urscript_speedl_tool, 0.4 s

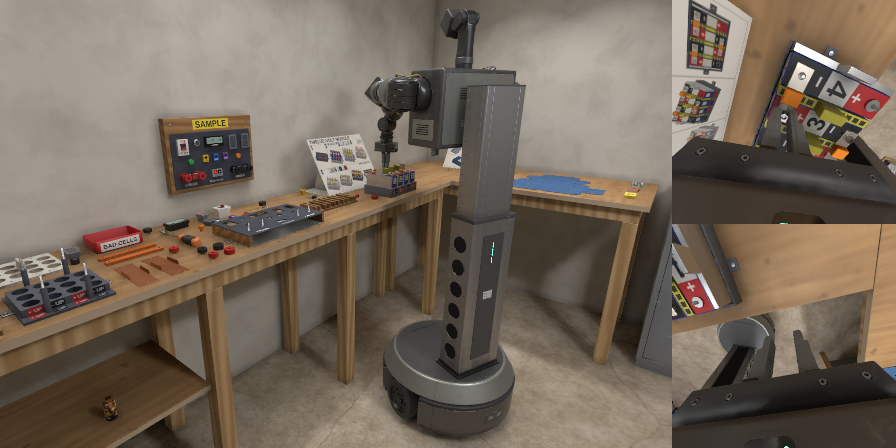R 516 288 2125, 0 100 0, 64 0 77, 27. L 256 346 2091, 0 100 0, 86 0 -51, 9. Base. Camera 1321, 0 30 95, 100 0 0

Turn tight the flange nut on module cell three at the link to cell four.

speedl(in_tool([0.000, 0.000, 0.000, 0.00, 0.00, 0.00]), a=5) # right
rq_move(193) # right
speedl(in_tool([0.000, 0.001, 0.000, -0.01, 0.00, 1.34]), a=5) # left
rq_move(255) # left
set_base([0.000, 0.000, 0.000])
